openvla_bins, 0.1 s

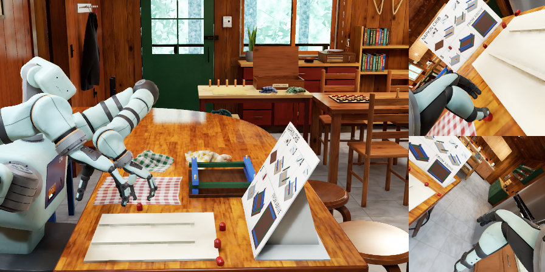R -210 127 1067, 1 97 25, 98 4 -20, 81, tips 13 -10 103, 18 89 104, 3 90 105. L -192 188 1604, 1 97 24, -100 1 -2, 30, tips 12 -18 104, 17 -61 105, 3 -61 105. Base. Camera 1626, 0 -97 -24

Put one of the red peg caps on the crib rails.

128 128 128 128 128 128 255 128 128 128 128 128 128 128 128 128 125 127 130 129 128 130 97 128 128 128 128 128 128 128 128 128 128 128 128
